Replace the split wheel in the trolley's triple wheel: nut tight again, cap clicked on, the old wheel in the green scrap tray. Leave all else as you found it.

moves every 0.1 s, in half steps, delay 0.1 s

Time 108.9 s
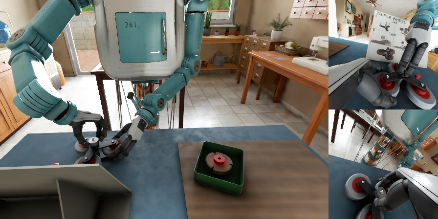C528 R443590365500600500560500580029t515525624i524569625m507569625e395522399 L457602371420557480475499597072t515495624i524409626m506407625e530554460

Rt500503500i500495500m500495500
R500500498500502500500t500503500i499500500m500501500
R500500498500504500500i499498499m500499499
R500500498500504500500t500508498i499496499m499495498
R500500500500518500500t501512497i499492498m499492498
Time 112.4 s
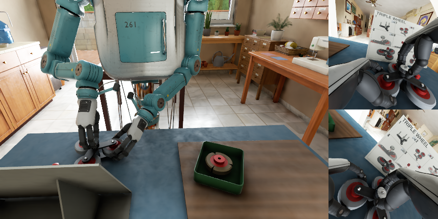C528 R443590366499600500510501400032t515523624i524570625m507571625e387546437 L457602371420557480475499597072t515495624i524409626m506407625e530554460

R500498500500392498500
R498498498502396498500
R498498498502402496500
R496498496500408496500e485440434
R496496494500410498500
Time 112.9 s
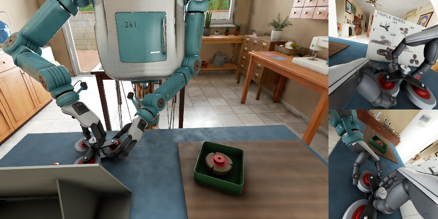C528 R443591366499600501586501450037t515521624i524573625m507573625e370528424 L457602371420557480475499597072t515495624i524409626m506407625e530554460

R498496494500406498500
R504496498502398498500
R504498498500394498500
R504498498500392498500
R502498498500398500500
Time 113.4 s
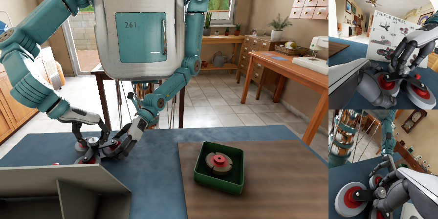C528 R443590365500600500593500537037t515521624i524573625m507573625e379523408 L457602371421557480475499597072t515495624i524409626m506407625e530554460

R502496498502416502500
R502498500500442502500
R500498500500470502500
hold
R500500500
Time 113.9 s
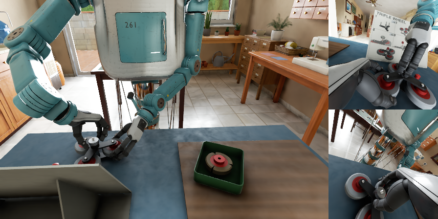C528 R443590365500600500559500580037t515521624i524573625m507573625e394521398 L457602371420557480475499597072t515495624i524409626m506407625e530554460

hold
hold
R500500500500502500500t500502500i500499500m500499500
Rt500505500i500496500m500495500
R500500500500504500500
Rt500504500i500496500m500495500
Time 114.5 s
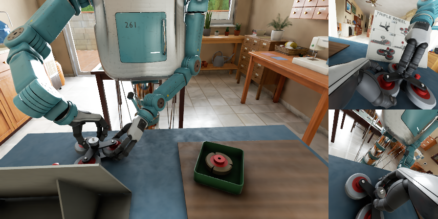C528 R443590365500600500560500580036t515521624i524572625m506572625e395521398 L457602371420557480475499597072t515495624i524409626m506407625e530554460

R500500502500502500500t500504500i500496500m500495500
R500502500500504500500i500496500m500501500
Rt500503500i500495500m500501500
R498500500500506500500i499499500m500497499
R498500500500526500500t500507498i499496499m500494498
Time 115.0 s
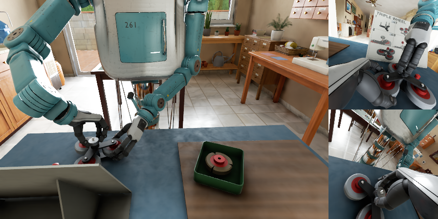C528 R443590365500600500563500578026t516527624i524567626m507569626e394521398 L457602371420557480475499597072t515495624i524409626m506407625e530554460

R498502500500550500500
R498500500500576500500t501509498i499496499e432506541
R498500500500596500500t502510498i499495499m499494499
R498500500500606500500t502511497i499494498m499493498
R498502500500608498500t502512497
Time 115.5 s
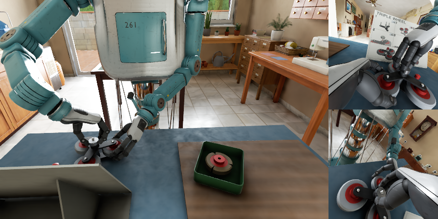C528 R443590365499600500590501545024t515528624i524567625m507567625e381523407 L457602371420557480475499597072t515495624i524409626m506407625e531554460

R498502502500600498500t502513496i499493498m500492497
R498502502500592500500e462508550
R500502502500588500500
R502502504498588500500
R502502504498590500500
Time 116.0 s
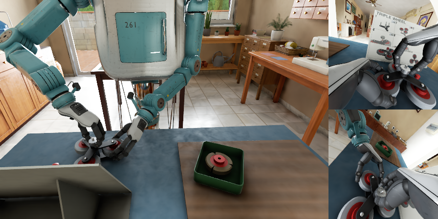C528 R443590365499600501586501449023t516529624i524566625m506566625e369525421 L457602371420557480475499597072t515495624i524409626m506407625e530554460

R502502502500598500500
R502502500500604500500
R502502500498608500500
R500500500498610500500
R502502500500610502500
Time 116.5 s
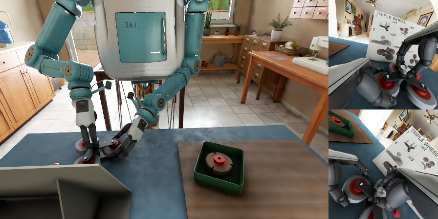C528 R443590366500600501524501403023t515528624i524566625m506566625e380542433 L457602371420557480475499597072t515495624i524409626m506407625e531554460

R502502500500604502500
R502500500500588502500
R502500500500564502500
R502500500500534502500
R502500500500512502500
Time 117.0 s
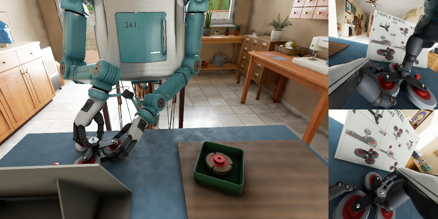C528 R443590365501600500436500423023t515528624i524566625m506566625e407552436 L457602371420557480475499597072t515495624i524409626m506407625e530554460

hold
hold
Rt501510498i499496499m500496499
R500500500500494500500t500503500i500499500m500499500
R500500500500474500500t500499500i500501500m500501500
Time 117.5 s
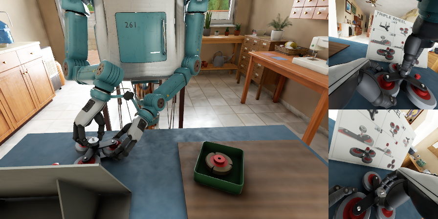C528 R443590365500600500433500426023t515528624i524566625m506566625e409552435 L457602371420557480475499597072t515495624i524409626m506407625e530554460

R500502500500450500500t500499500i500501500m500501500
R498502500500422500500t500498500i500502500m500502500e408478503
R498500502500402500500t500498500i500503500m500503500
R498500502500394498500t500496500i500504500m500504500
R498500500502392498500m500504500
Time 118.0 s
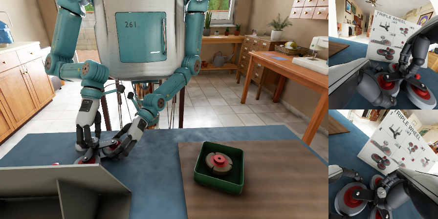C528 R443590366499600500490500401029t515525624i524569625m506569625e391548436 L457602371420557480475499597072t515495624i524409626m506407625e530554460

R498498500500390498500i500502500e404424459
R500498500500392498500i500502500
R498498500502400498500t500499500
R498498498502408498500
R496498496500414498500
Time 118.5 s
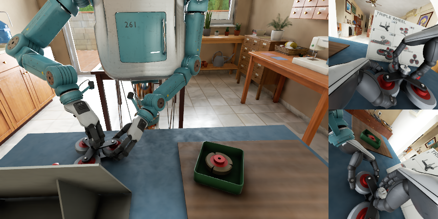C528 R443591366499600500570501429035t515522624i524572625m506572625e370530426 L457602371420557480475499597072t515495624i524409626m506407625e530554460

R496498494500416498500
R498498496502412498500
R502498498502404498500 Lt503470496
R502498498500396498500
R502498498500392500500
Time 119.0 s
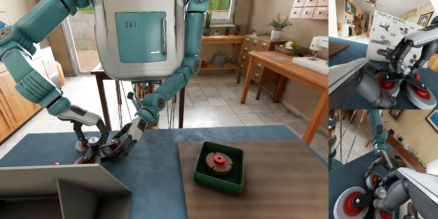C528 R443590365499600500600501503036t515521624i524572625m506572625e374522412 L457602371421557480475499597072t515495624i524409626m506407625e530554460

R502498498500394500500
R502498498500410500500
R502500500502432502500e562484459
R500500500500462502500
hold
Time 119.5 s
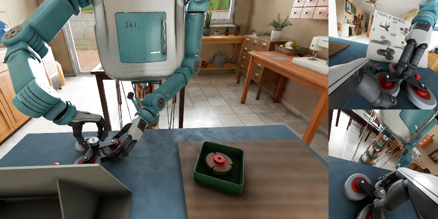C528 R443590365501600500561500579036t515521624i524572625m506572625e393520398 L457602371420557480475499597072t515495624i524409626m506408625e530554460

hold
hold
Rt500503500i500498500m500497500
R500500500500502502500t500505500i500496500m500495500
R500500502500504500500m500495500
R500500502500504500500t500504500i500496500m500495500
